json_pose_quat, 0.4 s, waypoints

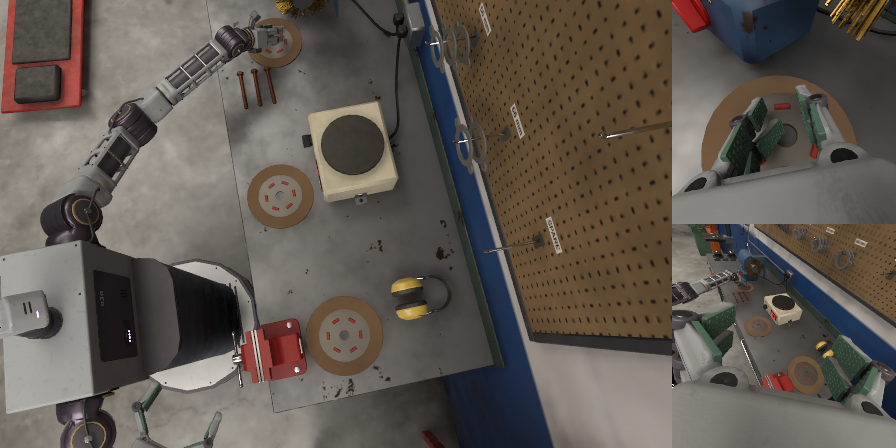R 348 -205 568, 53 75 -40, 79 -61 -8, 112. L 627 902 35, 61 48 -63, 77 -54 34, 40. Camera 637 -126 1424, 4 21 -98, 98 -20 0
{"right": {"position": [0.348, -0.205, 0.568], "rotation": [0.273, -0.761, -0.350, -0.474], "gripper": 0.112}, "left": {"position": [0.627, 0.902, 0.035], "rotation": [0.044, -0.766, -0.479, -0.427], "gripper": 0.040}}

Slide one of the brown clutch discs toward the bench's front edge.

{"right": {"rotation": [0.273, -0.761, -0.349, -0.474]}, "left": {"position": [0.571, 0.914, 0.033], "rotation": [0.046, -0.768, -0.478, -0.424], "gripper": 0.039}}
